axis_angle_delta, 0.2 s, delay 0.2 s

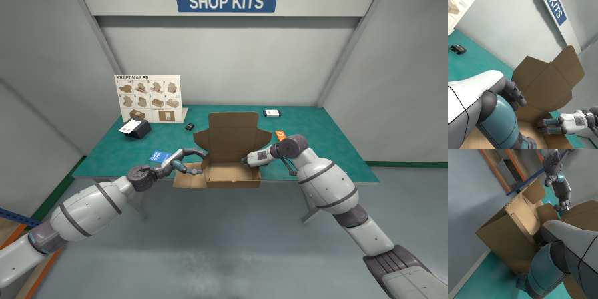R 648 -152 825, 41 -1 -91, -3 100 -3, 17, tips 23 41 150, 30 78 152, 6 79 152. L 603 108 902, -9 -97 -21, -99 10 -5, 67, tips 20 -13 153, 30 -101 154, 6 -102 154. Base. Head 0 48. Camera 187 -1 1453, 67 0 -74, 0 -100 0

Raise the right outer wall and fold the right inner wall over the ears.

right position: 0.0 0.4 -0.5; rotation: -0.76 0.10 0.64 0.5; gripper: 0.8; thumb: 0.1 0.5 -0.1; index: 0.0 0.1 0.1; middle: 0.0 -0.2 0.1
left position: 0.2 -0.3 -5.4; rotation: 0.73 0.48 0.49 4.1; gripper: 6.7; thumb: 0.1 -0.1 -0.1; middle: 0.0 0.0 0.0
base: 0.0 0.0 0.1
head: 0.0 -0.1
